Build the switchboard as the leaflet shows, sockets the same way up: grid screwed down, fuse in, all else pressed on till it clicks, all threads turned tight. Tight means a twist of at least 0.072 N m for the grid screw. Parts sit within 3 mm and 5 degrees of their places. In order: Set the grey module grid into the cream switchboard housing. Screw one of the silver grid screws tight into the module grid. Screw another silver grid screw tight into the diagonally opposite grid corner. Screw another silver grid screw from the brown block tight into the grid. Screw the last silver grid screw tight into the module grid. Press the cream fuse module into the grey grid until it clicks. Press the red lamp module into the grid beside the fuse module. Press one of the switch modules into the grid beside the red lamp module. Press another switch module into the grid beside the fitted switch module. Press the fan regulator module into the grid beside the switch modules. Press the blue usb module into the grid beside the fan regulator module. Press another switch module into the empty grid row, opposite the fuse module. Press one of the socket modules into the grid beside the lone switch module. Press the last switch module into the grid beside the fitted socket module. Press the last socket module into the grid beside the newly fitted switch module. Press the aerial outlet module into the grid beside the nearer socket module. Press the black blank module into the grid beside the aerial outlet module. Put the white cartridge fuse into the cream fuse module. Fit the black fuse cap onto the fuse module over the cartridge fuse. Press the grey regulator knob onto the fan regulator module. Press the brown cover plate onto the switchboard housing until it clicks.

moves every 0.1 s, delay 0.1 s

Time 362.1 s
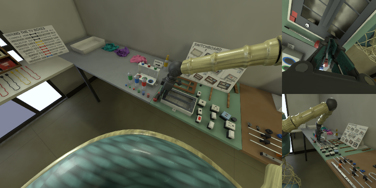C551 R541638364488599506453499412007e635520304

R506502505499549499500e481475501
R506502504500549499500e479476502
R507502503499549499500e478475502
R508502501499548499500e476476503
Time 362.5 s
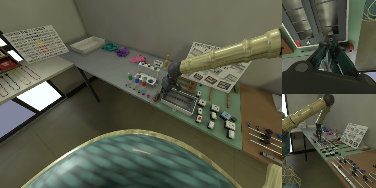C551 R544638366495599512406499465007e627510304

R508502500499549499500e474477503
R508502498500550499500e473477503
R508502496500551499500e472478503
R508502495499552499500e471479503
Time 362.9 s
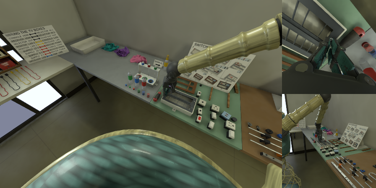C551 R547638366504599512407499537007e616501305

R507502493499554499500e470481503
R506502492499555499500e469482503
R504502491499556499500e468483504
R503504491500556499500e468484504
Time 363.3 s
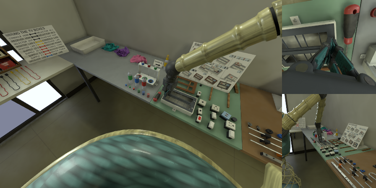C551 R550637363511599504463501593000e605493306

R501503492500556499500e469485503
R500503492499556498500e469487503
R499503493499545498500e475490503
R500503497500524499500
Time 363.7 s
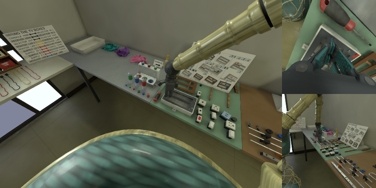C551 R550637359512599494538501593000e594487306

R501503499
hold
hold
R501503500500500498510
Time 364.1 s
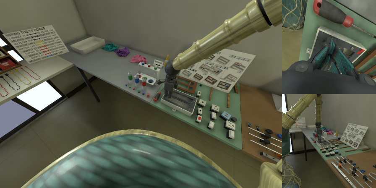C551 R549637359511599494543501590000e594487306

R501503500500500499508
hold
hold
R501502501499489498500
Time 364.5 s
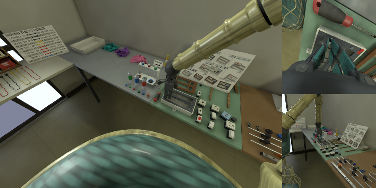C551 R549638359511599495544500590013e593487305

R501500504499466498500e510507502
R501500508500449498500e520511501
R500501509500442499500e523513501
R497501509500441498500e523513500
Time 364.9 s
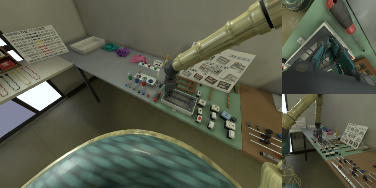C551 R550637362514599502481500598013e600490306

R495501508501441498500e524513499
R493501507502441499500e526514497
R492501505502442500500e528515496
R492501503502445500500e529517496
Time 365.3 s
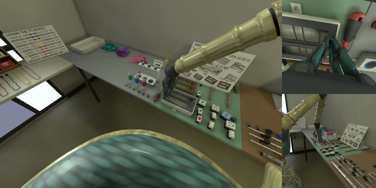C551 R548637365508599515413500549014e611496304

R492500502502448500500e529518495
R492501501502450500500e529520495
R492501499502453500500e529522495
R493501498502455500500e529523495
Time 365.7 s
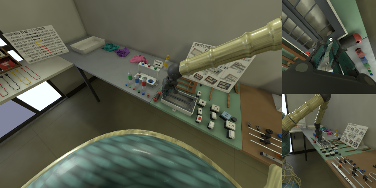C551 R544637365495598518403500477014e623504302

R494500497502455501500e528526495
R495500496501456501500e528527495
R495500496501457501500e526528496
R496500496501457501500e524531498
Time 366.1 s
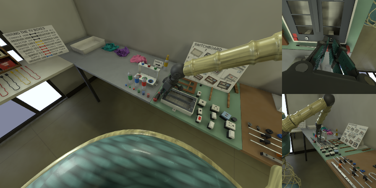C551 R542637364484598513437500422014e635515300

R497500495501458501500e522530498
R498501494501460501500e518528500
R498502496500472501500
R499501499
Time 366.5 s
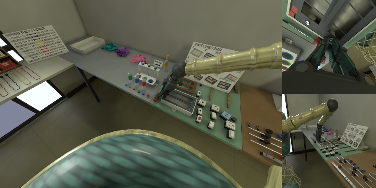C551 R541638362478597503487500401014e642526300

hold
hold
R499501500500500501486
hold
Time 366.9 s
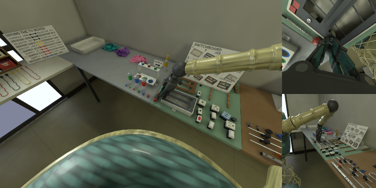C551 R541638362477597502489500401013e642527300

R499501500500500500500
hold
R499501501500506500500
R500501503500522500500
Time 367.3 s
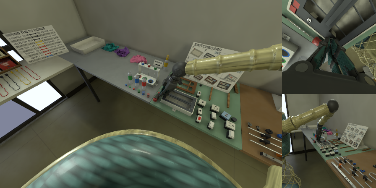C551 R541638362478597503485500401008e642526300

R501501505500535500500e488477498
R502501505500540500500e484475499
R503501505500541500500e480473501
R504501504499542500500e476472503
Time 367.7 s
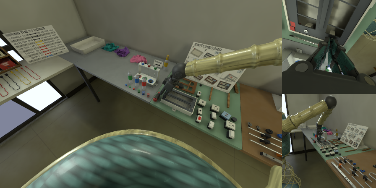C551 R542637364483597515435500424008e635515300

R504501503499541500500e475473504
R504501502499541500500e474476505
R503501501500532500500e480482504
R501501500500516500500
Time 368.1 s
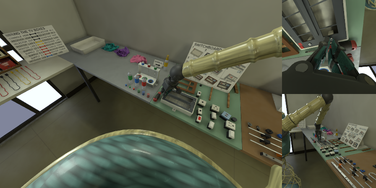C551 R544637365493597522405500469008e626505301

hold
hold
R499501500500501500510
R499501500500501500507
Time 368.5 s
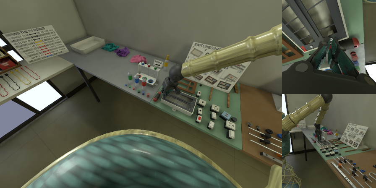C551 R544637365493597522404500473009e625505301

hold
hold
R499501500500497500500
R497501499500483500500
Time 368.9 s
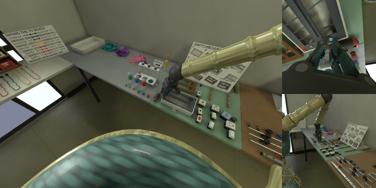C551 R544637365493597522404500472014e625505301

R496500498500468500500e525524496
R496499497500460500500e532532495
R497499497501459500500e527530496
R495499496501459500500
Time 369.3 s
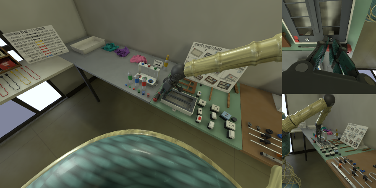C551 R542637364483597516432500427015e635516300

R495500495500459500500e518528500
R497502494500458500500e517530501
R499503495500464500500e513525502
R499501497500481500500
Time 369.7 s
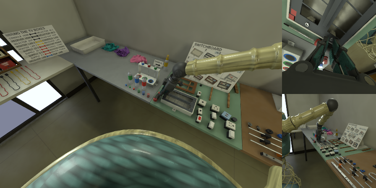C551 R541637362478597504484500401015e642526300

R498501500500494500500
hold
hold
R500502500500501501486
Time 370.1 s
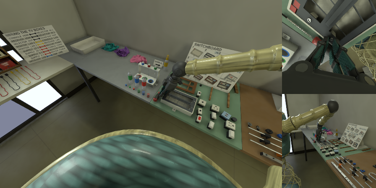C551 R541637362478597502489500401015e643527300

hold
R499501500500500500500
R499501500
R499501501500507500500
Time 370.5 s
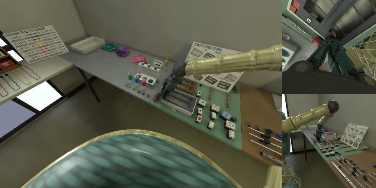C551 R541638362478597503489500401008e643527300

R500501503500523500500
R501501505500537500500e488478499
R502501505500541500500e485476500
R503501505500541501500e481474501
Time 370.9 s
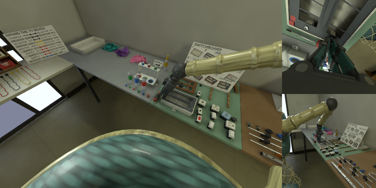C551 R542638364481597513447501415008e639519300

R503502504500541501500e470465503
R504502504500542500500e458455505
R503502503499533500500e464466505
R501502501499516500500
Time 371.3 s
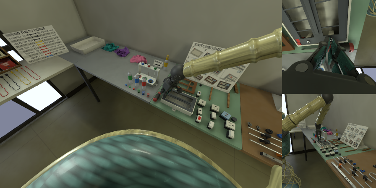C551 R544638365490597521410500456008e626504301

hold
hold
R499502500500501500510
R499502500500501500507
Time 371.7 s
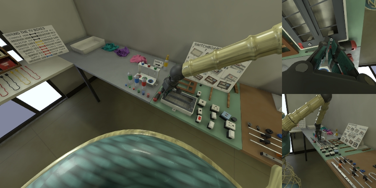C551 R544637365491597521409500459008e624503301

hold
hold
hold
hold
R499502500
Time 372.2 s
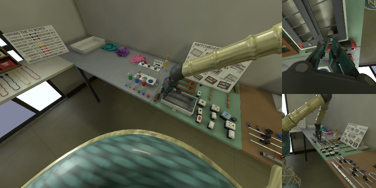C551 R543637365491597521408500460014e624503301

hold
hold
R500501500
R500500500
hold
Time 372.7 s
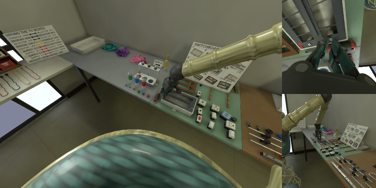C551 R543637365491597521408500460014e624503301

hold
R499495500500500500535
R501490499
R508489495501497500500
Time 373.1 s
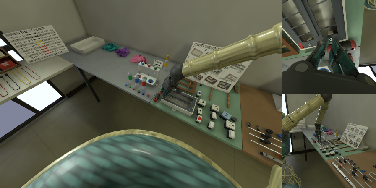C551 R543636365491597521408500460025e624502299

R516492490501493500500
R528495483501488501500e537508470
R538496477501485501500e549515460
R546497472502482501500e553519450
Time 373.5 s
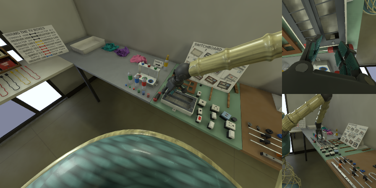C551 R553633359487597521414500448050e639505287

R549497470502481501500e554523442
R549498469501480501500e553529437
R549497469501480501500e548533435
R550498470501480501500e544536433
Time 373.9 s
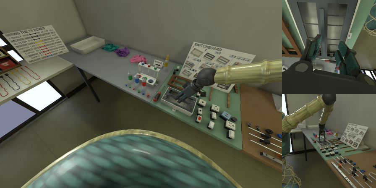C551 R573632346479596519433500426050e662516260

R548497470501481501500e536537434
R541498474500483501500e527534443
R533499479500486500500e518528456
R522504487499491500500e510519475
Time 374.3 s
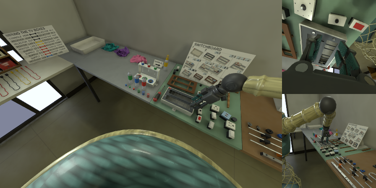C551 R592631335472595515455500411050e674531234

R512509493499495500500
R505511498
R501510500
R500506500
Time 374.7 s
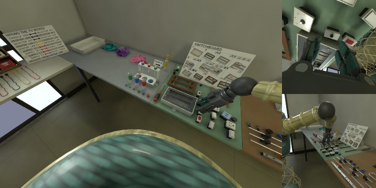C551 R597634331471595512461500408050e676535232

R499502500500500499500
hold
hold
R500503500
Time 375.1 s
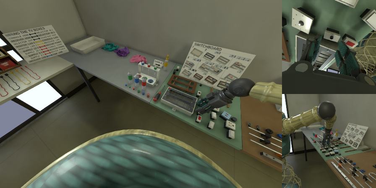C551 R597635331472595512461500408050e676534232

R500506500
R499508500
R499508500
hold
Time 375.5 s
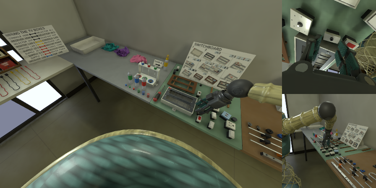C551 R597638331472595512461500408050e676535234

hold
hold
R499500500500500500460
R499500501500500500460
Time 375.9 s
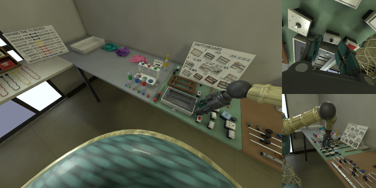C551 R597639331472595512461500408050e676535234

R500500500500500500460
R500500500500500500490
R499500500500500500490
R499500500500500500490
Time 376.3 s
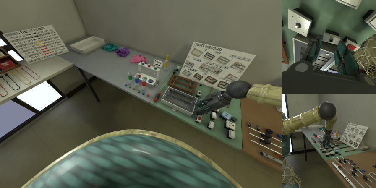C551 R597639332472595512461500408043e676535234

R499497500
R499491500
R498482502e500497495
R495472505e498492497
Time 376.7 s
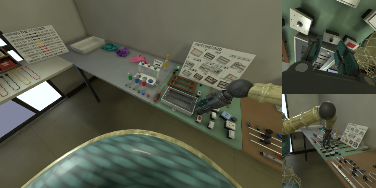C551 R597635332472595512461500408043e675534233

R487469513500501499500e493483510
R477474523500503499500
R468483532500504499500
R462491538500504499500
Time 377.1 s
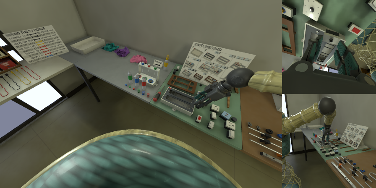C551 R588624341474596513457501410043e670524244

R459495541500505499500e470473561
R458498542500505499500e468479560
R458498543501504499500e466482557
R459497542501505499500e463484553
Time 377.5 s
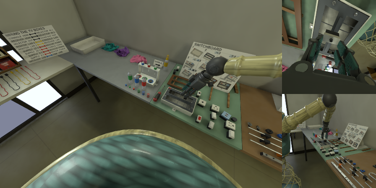C551 R571623359477596514452501412043e655513270

R462497538501505499500e465487546
R468498532501504499500
R477501524
R487507514500501500500
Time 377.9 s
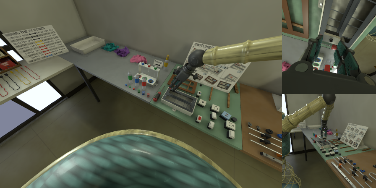C551 R557622373479597515447502415043e642509287

R495510507
R499511502
R500508500
R500504500501501500500
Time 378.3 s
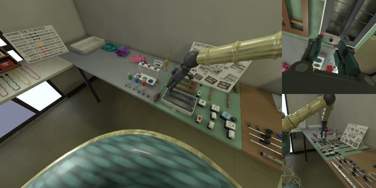C551 R556626374479597515447502416043e640510291

hold
R499500500500500500500
hold
R500500500
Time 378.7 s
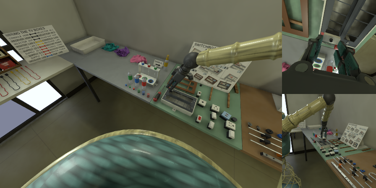C551 R555627374479597516446502416043e640510291

R500501499
R499505499
R498508499501500499500
R499508500e498502504
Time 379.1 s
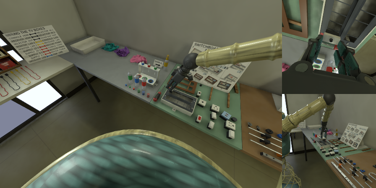C551 R555629374480597516446503416043e639510292

R499505500
R499503499
R498502499
R497501499
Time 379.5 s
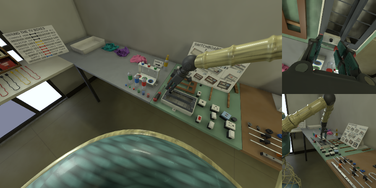C551 R555631374480596517446503416043e639511293

R498501500
R499501500
R500502500500500501500
R501503500500500503500
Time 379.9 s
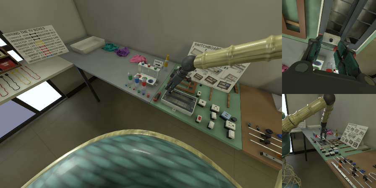C551 R555631374480597517446503416043e638511293

R502502500500500503500
R501501500
hold
R499501500500500500500
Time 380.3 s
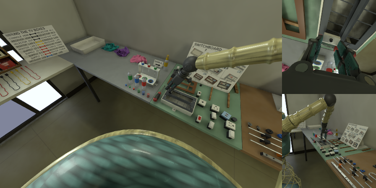C551 R555632374477596517446502416043e640513292

hold
R500502500500500501500
R500506500500500502500
R500509499
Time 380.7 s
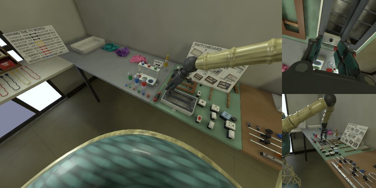C551 R555632374476596517446501416043e641514292

R500511500
R500510500
R500511500
R500511500500500501500
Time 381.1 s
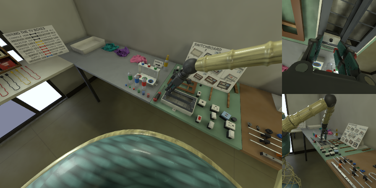C551 R555636374476595517446501416044e641515294

R500507500
R500508500
hold
hold
R499503500e503504500
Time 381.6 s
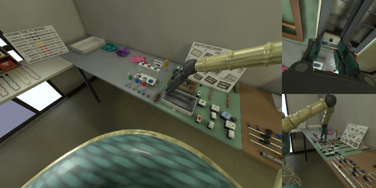C551 R555636374475595517446501416043e641515294

R499499500
R500498500
hold
hold
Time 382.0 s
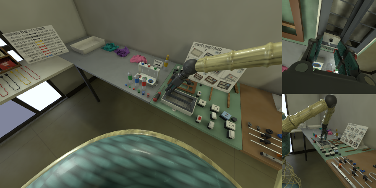C551 R555635374475595517446501416043e642516293

R499498500500500500512
hold
hold
hold
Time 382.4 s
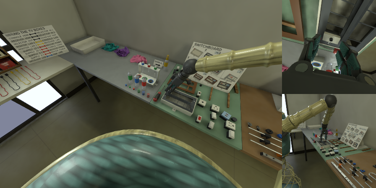C551 R555635374475595517446501416056e642516293

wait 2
R500497500
R500493500
R502490496500500499500
R507491489499500498500
